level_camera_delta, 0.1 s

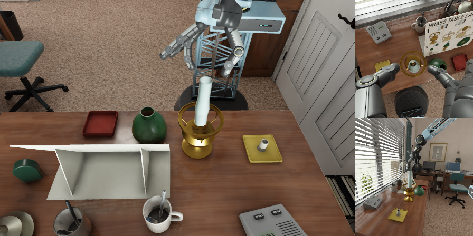R 92 362 517, -12 92 -37, -95 0 30, 71, tips 0 -48 176, 30 124 157, 0 46 178, -30 121 160. Camera 754, 1 75 66, 100 -1 0

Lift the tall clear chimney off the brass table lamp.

R500518500500500500491t500505500i500499500m500495500r500504496
